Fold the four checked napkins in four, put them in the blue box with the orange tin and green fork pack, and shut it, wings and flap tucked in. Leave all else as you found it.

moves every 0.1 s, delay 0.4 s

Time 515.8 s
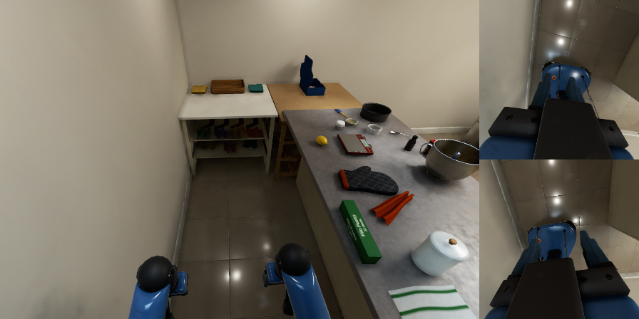C540 R533681318498599516600500510074e557654241 L454681311499599516600500509031e446654230 E494540

B529500500
B530500499
B532500499
B534500500
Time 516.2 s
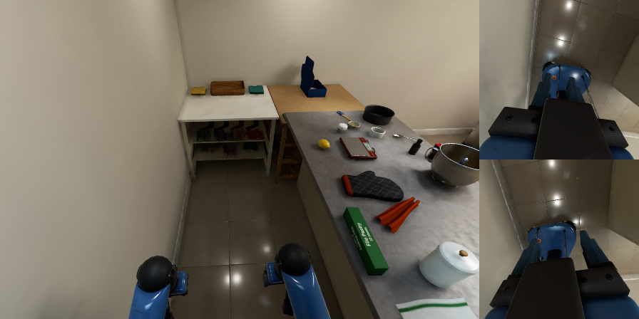C540 R533681318498599516600500510074e557654241 L454681311499599516600500509031e446654230 E494540

B535500500
B536500500
B537500499
B538500499
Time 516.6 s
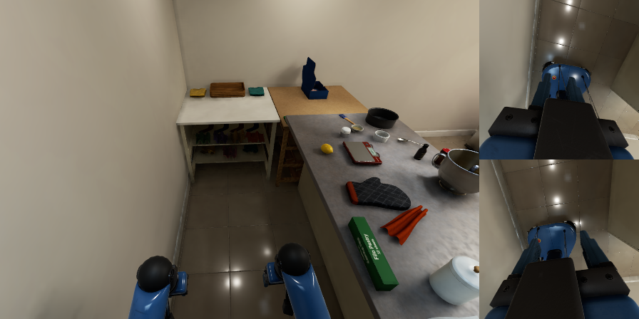C540 R533681318498599516600500510074e557654241 L454681311499599516600500509031e446654230 E494540

B539500500
B540500500
B541500499
B541500499
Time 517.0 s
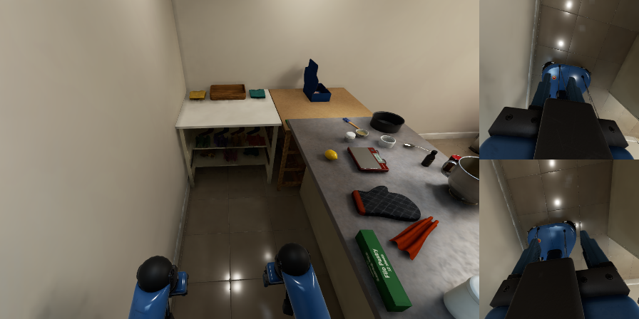C540 R533681318498599516600500510074e557654241 L454681311499599516600500509031e446654230 E494540

B542500500
B543500500
B543500499
B543500499
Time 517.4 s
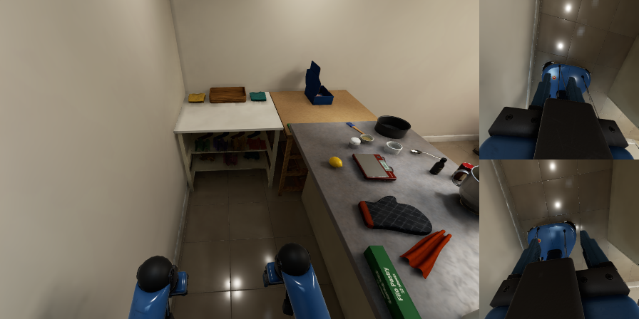C540 R533681318498599516600500510074e557654241 L454681311499599516600500509031e446654231 E494540

B543500500
B543500500
B544500499
B544500499
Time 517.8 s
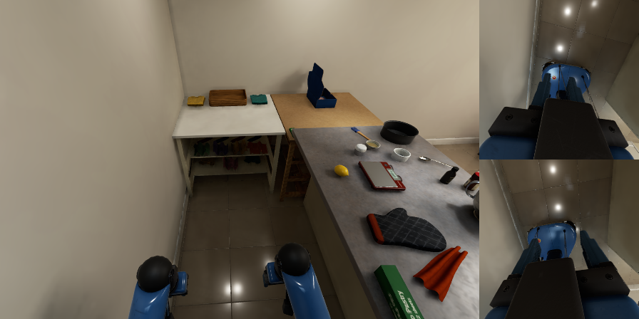C540 R533681318498599516600500510074e557654241 L454681311499599516600500509031e446654231 E494540

B544500500
B544500500
B544500499
B543500499
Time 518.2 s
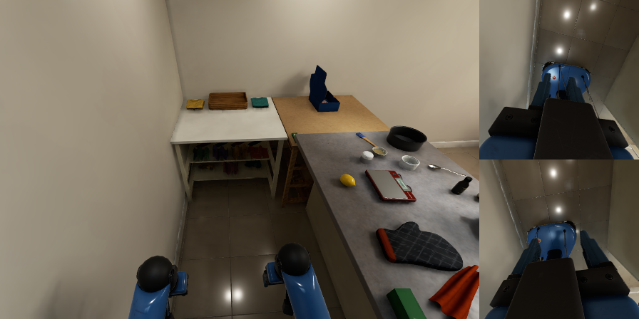C540 R533681318498599516600500510074e557654242 L454681311499599516600500509031e446654231 E494540

B543500500
B542500500
B542500499
B541500499
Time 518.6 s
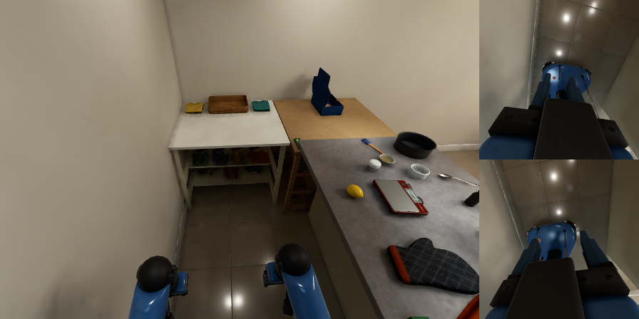C540 R533681318498599516600500510074e557654241 L454681310499599516600500509031e446654230 E494540

B541500500
B540500500
B539500499
B538500499
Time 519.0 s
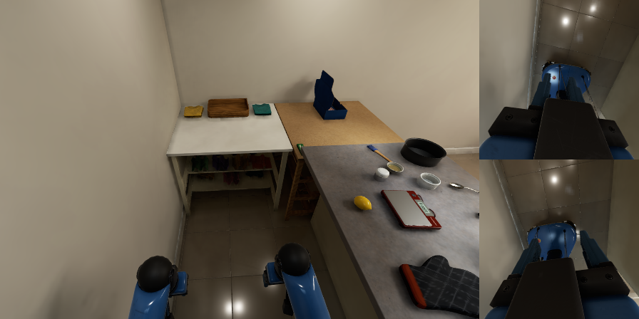C540 R533681318498599516600500510074e557654241 L454681311499599516600500509031e446654230 E494540

B537500500
B536500500
B535500500
B533500500
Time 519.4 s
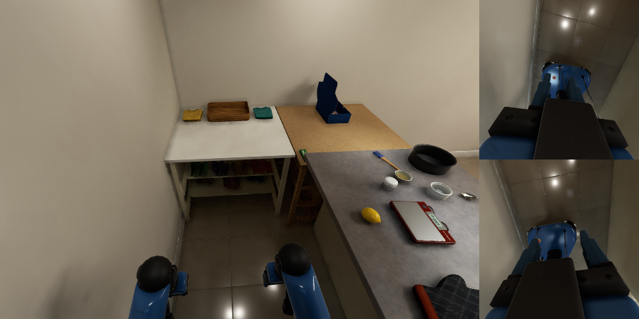C540 R533681318498599516600500510074e557654241 L454681310499599516600500509031e446654230 E494540

B532500499
B531500499
B530500500
B528500500
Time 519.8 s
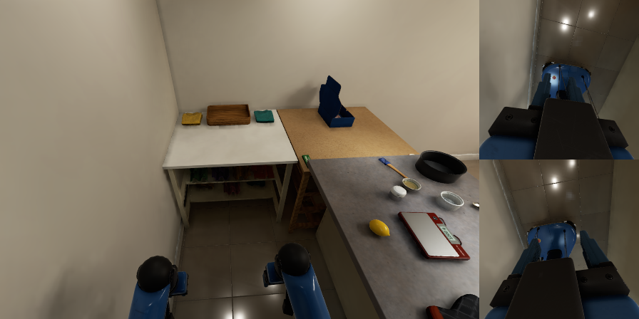C540 R533681318498599516600500510074e557654241 L454681310499599516600500509031e446654230 E494540

B527500500
B525500500
B523500499
B522500499
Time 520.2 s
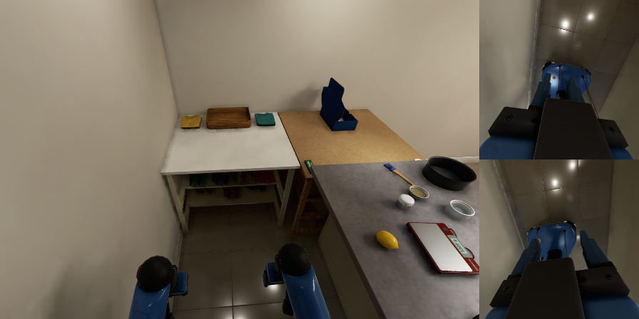C540 R533681318498599516600500510074e557654240 L454681310499599516600500509031e446654230 E494540

B520500500
B518500500
B516500500
B515500500
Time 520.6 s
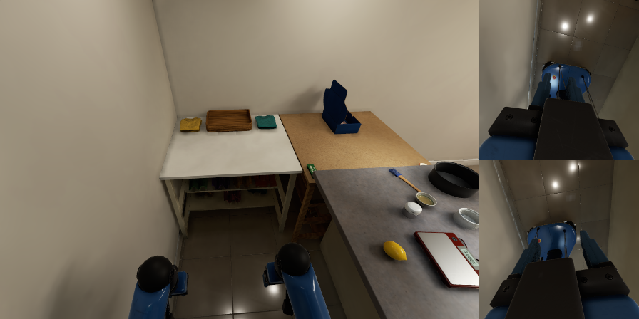C540 R533681318498599516600500510074e557654240 L454681310499599516600500509031e446654229 E494540

B513500500
B511500500
B509500500
B507500500
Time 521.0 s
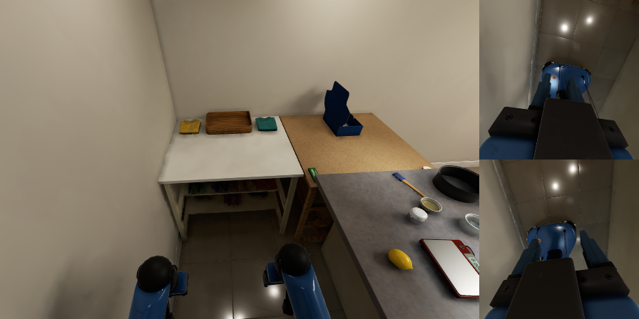C540 R533681318498599516600500510074e557654240 L454681310499599516600500509031e446654229 E494540

B506500500
hold
B502500500
hold
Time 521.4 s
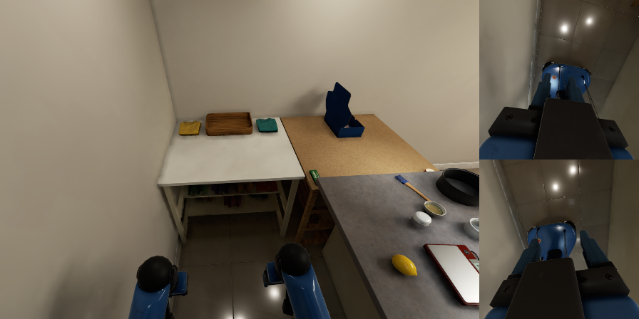C540 R533681318498599516600500510074e557654239 L454681310499599516600500509031e446654228 E494540

hold
hold
hold
B502500500
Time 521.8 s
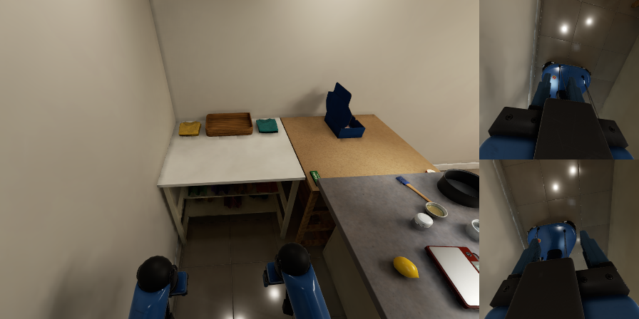C540 R533681318498599516600500510074e557654239 L454681310499599516600500509031e446654228 E494540

B505500500
B508500500
B510499500
B512499500
B515499500
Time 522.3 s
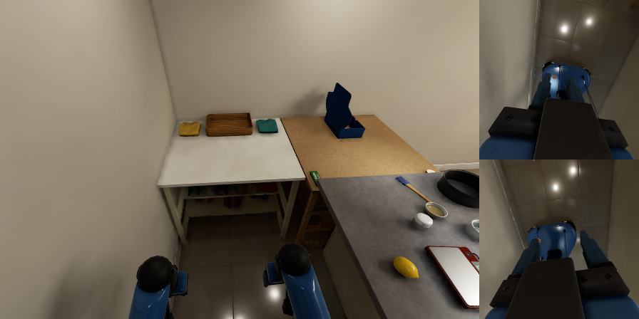C540 R533681318498599516600500510074e557654240 L454681311499599516600500509031e446654229 E494540

B518500499
B520499499
B522499500
B524499500
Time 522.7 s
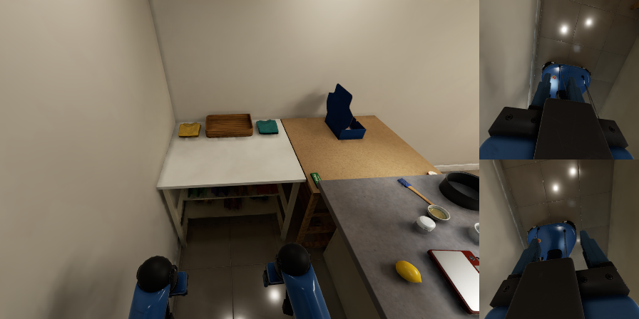C540 R533681318498599516600500510074e557654240 L454681311499599516600500509031e446654229 E494540

B527499500
B529499500
B531499499
B532499499
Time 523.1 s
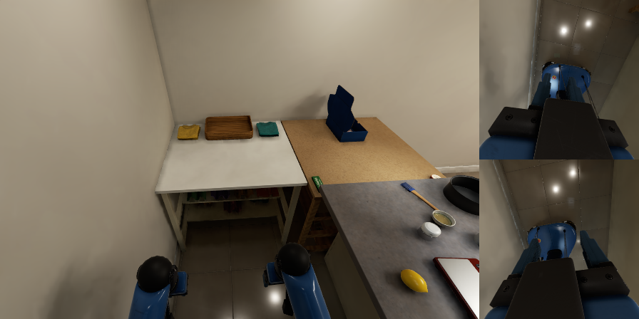C540 R533681318498599516600500510074e557654241 L454681311499599516600500509031e446654230 E494540

B534498500
B536498500
B538499499
B539499499
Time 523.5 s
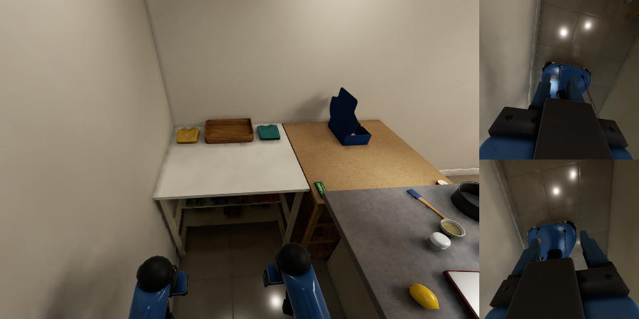C540 R533681318498599516600500510074e557654241 L454681311499599516600500509031e446654230 E494540

B539498500
B540498500
B542498499
B543498499
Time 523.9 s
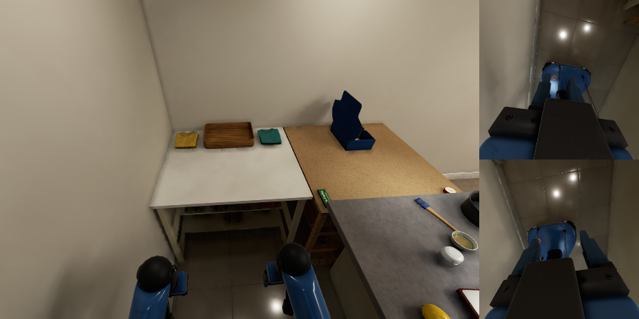C540 R533681318498599516600500510074e556654242 L454681311499599516600500509031e445654231 E494540

B543498499
B543499499
B543499500
B543498500
